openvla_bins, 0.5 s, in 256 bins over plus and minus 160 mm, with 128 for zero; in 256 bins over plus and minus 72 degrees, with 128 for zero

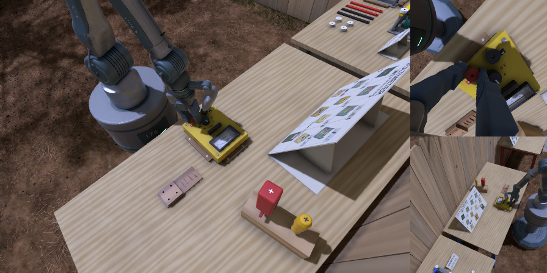R -31 -66 813, 26 55 80, 91 13 -39, 25. Base. Camera 697, -13 -53 -84

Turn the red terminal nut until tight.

125 131 126 135 156 173 45 128 128 128
